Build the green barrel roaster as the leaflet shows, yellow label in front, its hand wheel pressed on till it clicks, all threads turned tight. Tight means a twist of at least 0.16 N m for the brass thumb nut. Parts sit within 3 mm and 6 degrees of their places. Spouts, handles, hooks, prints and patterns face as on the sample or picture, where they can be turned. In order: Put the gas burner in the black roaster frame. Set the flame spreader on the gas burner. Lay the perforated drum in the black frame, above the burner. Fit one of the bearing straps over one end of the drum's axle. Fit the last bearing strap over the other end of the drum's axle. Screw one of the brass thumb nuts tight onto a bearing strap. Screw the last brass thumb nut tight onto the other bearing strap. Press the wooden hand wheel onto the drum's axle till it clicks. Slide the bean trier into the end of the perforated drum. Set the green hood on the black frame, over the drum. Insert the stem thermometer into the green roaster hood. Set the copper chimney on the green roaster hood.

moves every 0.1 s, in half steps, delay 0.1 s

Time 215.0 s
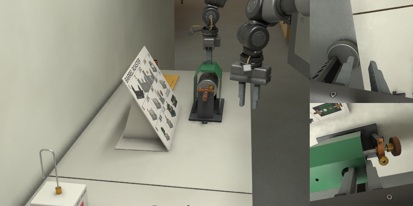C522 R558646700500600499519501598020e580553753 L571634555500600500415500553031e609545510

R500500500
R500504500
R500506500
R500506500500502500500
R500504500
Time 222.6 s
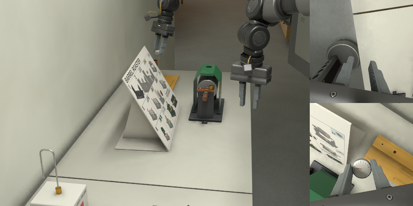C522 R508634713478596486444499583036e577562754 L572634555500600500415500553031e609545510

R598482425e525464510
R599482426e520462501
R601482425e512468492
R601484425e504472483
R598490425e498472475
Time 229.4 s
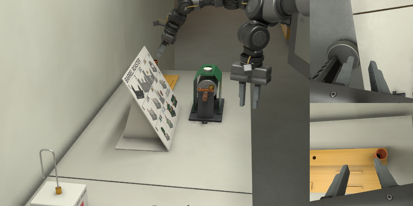C522 R501660795453588501501499600050e593586778 L572634555500600500415500553031e609545510

R477510541499508504500
R488504518
hold
hold
hold
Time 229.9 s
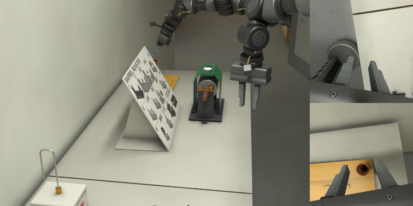C522 R496663805450587503507500600050e585591772 L571634555500600500415500553031e609545510

hold
R498518499
R500538497
R500550497
R501550498
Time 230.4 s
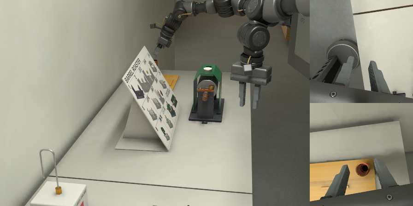C522 R496669805450587503507500600050e584595771 L572634555500600500415500553031e609545510

R501548498
R500546500
R500542500
R500536500
R500524500
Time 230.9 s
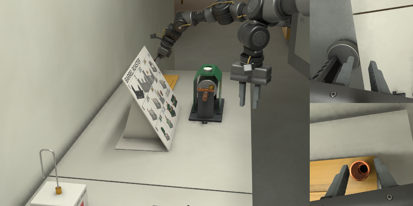C522 R496681804450587503507500600050e582603769 L572634555500600500415500553031e609545510

R500510500
hold
hold
R501500498500498500475
R500500500
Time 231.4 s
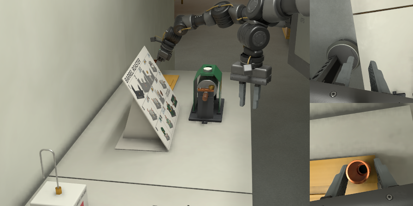C522 R496684805450587503507500600050e582604768 L572634555500600500415500553031e609545510

R500500500500500500500
hold
hold
hold
R500498500500500500494
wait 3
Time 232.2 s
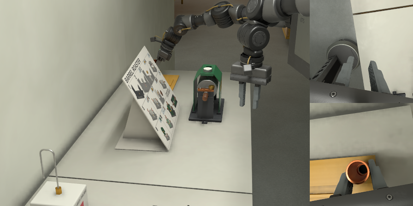C522 R496684805450587503506500600030e582604768 L572634555500600500415500553031e609545510

hold
R501498498
hold
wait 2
R500478500
R503456497
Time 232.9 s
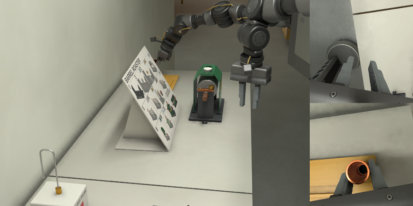C522 R496683804450587503506500600030e582604769 L572634555500600500415500553031e609545510

R515440479501492498500
R528436453502482494500e541430539
R542438423502472491500
R554450402503466490500
R559456393503462490500
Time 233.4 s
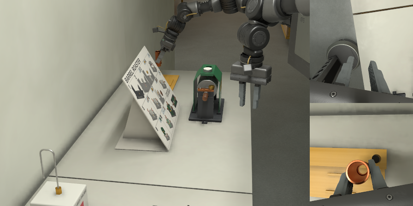C522 R502668792454589498491498600030e591589777 L572634555500600500415500553031e609545510

R560456389500458490500
R560456389500458490500
R560456389499458492500
R560456389499458494500
R560454389499458494500
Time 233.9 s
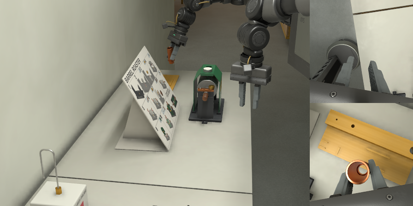C522 R520654759464592482451498587030e604581784 L572634555500600500415500553031e609545510

R559456391497458495500e508472499
R559456391495458496500e503476497
R560454389495458496500e498482496
R559456391494458498500e495478493
R560456389494458501500e494478492
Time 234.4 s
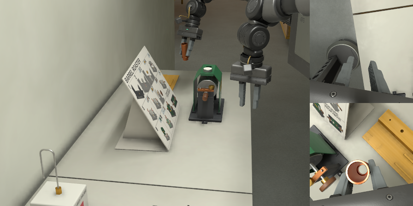C522 R535643733475592470424501565030e606576784 L572634555500600500415500553031e609545510

R560454389493458502500e490476490
R560454389490458502500e487472484
R560458389489460504500
R558478395489462504500
R551502407490466502500
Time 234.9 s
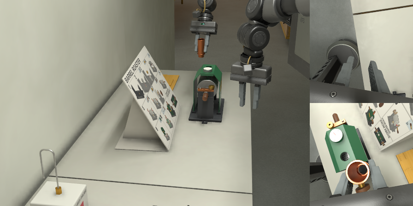C522 R551632703485589456405500532030e603569781 L572634555500600500415500553031e609545510

R531524440493478502500
R513536475
R506528492497498500500
hold
hold
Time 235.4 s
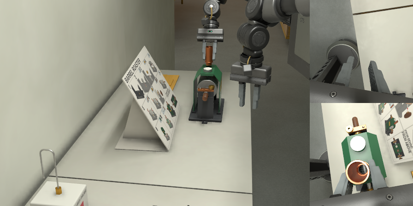C522 R557638693490587451402500519030e598571778 L571634555500600500415500553031e609545510

hold
hold
hold
R497502500
hold
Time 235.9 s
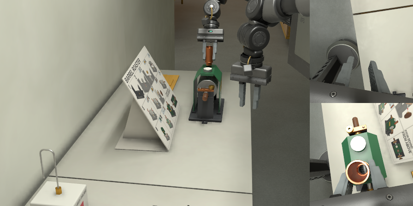C522 R556638692490587451402500519030e598571778 L572634555500600500415500553031e609545510

hold
hold
R501502498494500495500
R501504498488498490500
R500504500485498490500
R499506504486500491500
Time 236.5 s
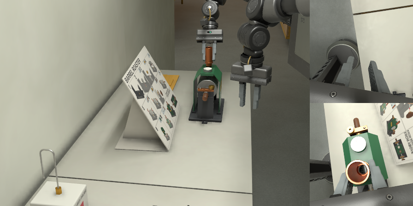C522 R556638692495584446402506518030e599574780 L572634555500600500415500553031e609545510

R500506503491502495500
hold
R500500500
R499500502
R497502503502500501500
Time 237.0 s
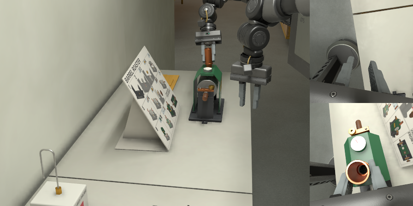C522 R556639693497581442402509519030e600576781 L572634555500600500415500553031e609545510

R499502502505500504500
R500500500509498505500
R501500498511498506500
R504502495512500507500
R504502495511500509500
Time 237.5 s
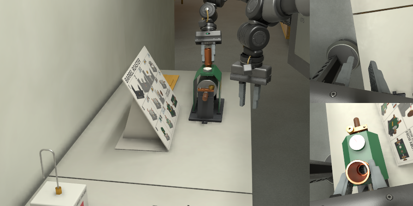C522 R556640693494585447402504518030e598574779 L572634555500600500415500553031e609545510

R501500498508500506500e493484489
hold
R500500500
hold
hold
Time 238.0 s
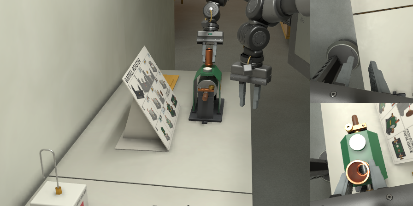C522 R556640692491587451402500518030e597572778 L572634555500600500415500553031e609545510

R500506500
R501512498
R500512500
R500510500
hold
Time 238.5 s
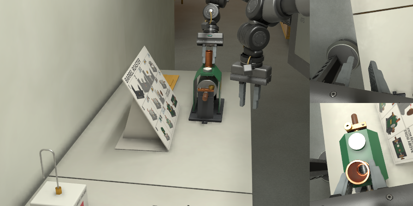C522 R556643692491587451402500519030e596573778 L572634555500600500415500553031e609545510

hold
R500502500500500500510
hold
hold
hold
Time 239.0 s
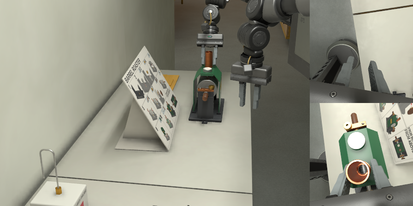C522 R556643692491587451402500519040e596573778 L572634555500600500415500553031e609545510

R501496498
R501478498
R500458500
R502448501
R502442501
